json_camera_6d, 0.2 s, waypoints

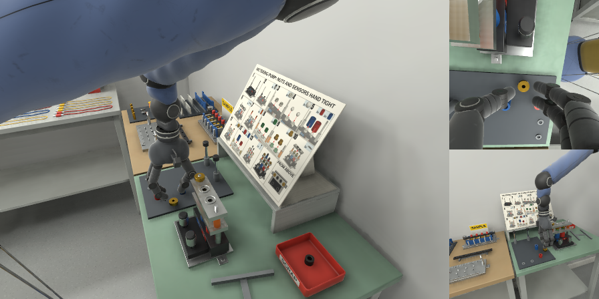R -159 121 789, -4 86 50, -92 16 -36, 32, tips 0 -28 177, 15 26 178, -15 26 178. Camera 1435, -2 -85 -53
{"arm": {"position": [-0.159, 0.121, 0.789], "rotation": [0.389, 0.478, -0.787, -0.920, 0.164, -0.355], "gripper": 0.032, "thumb": [0.000, -0.028, 0.177], "index": [0.015, 0.026, 0.178], "middle": [-0.015, 0.026, 0.178]}}

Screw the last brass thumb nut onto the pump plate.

{"arm": {"position": [-0.158, 0.127, 0.795], "rotation": [0.379, 0.484, -0.788, -0.925, 0.164, -0.344], "gripper": 0.032, "thumb": [0.000, -0.028, 0.177], "index": [0.015, 0.026, 0.178], "middle": [-0.015, 0.026, 0.178]}}
